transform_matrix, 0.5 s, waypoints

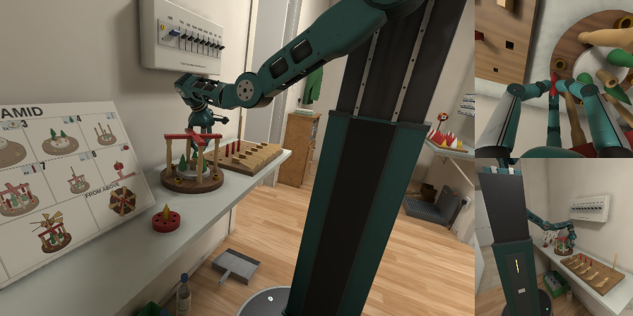R 50 -531 846, 0 0 -100, 100 2 0, 7, tips 0 -13 151, 10 6 150, -10 6 151. Base. Camera 623 119 1112, -74 -59 -32, -65 75 9
matrix: -0.024 1.000 -0.002 0.050 1.000 0.024 0.005 -0.531 0.005 -0.002 -1.000 0.846; gripper: 0.007; thumb: 0.000 -0.013 0.151; index: 0.010 0.006 0.150; middle: -0.010 0.006 0.151
base: 0.000 0.000 0.000

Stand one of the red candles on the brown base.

matrix: -0.029 1.000 -0.001 0.048 1.000 0.029 -0.002 -0.531 -0.001 -0.001 -1.000 0.866; gripper: 0.020; thumb: 0.000 0.011 0.136; index: -0.018 -0.010 0.127; middle: 0.019 -0.011 0.127
